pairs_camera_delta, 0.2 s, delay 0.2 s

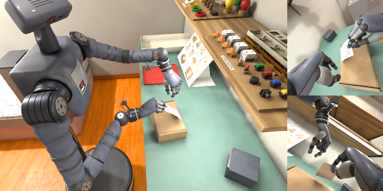R 104 60 892, 85 19 48, 44 -74 -50, 0, tips 16 42 124, 17 53 125, 7 45 63, -10 43 56, -22 42 51. L 148 -7 964, 4 74 68, -62 -51 59, 7, tips 15 -31 125, 16 -62 125, 6 -44 74, -10 -40 66, -22 -39 59. Base. Camera 1664, -4 -73 -68

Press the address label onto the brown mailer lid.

R: position x=-10 y=+32 z=+24 rotation rx=+0.1 ry=+0.0 rz=+0.1 thumb thumb_x=+0 thumb_y=+8 thumb_z=-3 index index_x=+1 index_y=-9 index_z=-4 middle middle_x=+0 middle_y=+0 middle_z=+0 ring ring_x=+0 ring_y=+0 ring_z=+0 little little_x=+1 little_y=-1 little_z=+0 | L: position x=+20 y=+60 z=-39 rotation rx=+0.1 ry=+0.0 rz=+0.0 grip=-1 thumb thumb_x=+0 thumb_y=-1 thumb_z=-1 index index_x=+0 index_y=+0 index_z=+0 middle middle_x=+0 middle_y=+0 middle_z=-1 ring ring_x=+0 ring_y=+0 ring_z=+0 little little_x=+0 little_y=+0 little_z=+0 | base forward=+0 left=+0 turn_left=+0.0
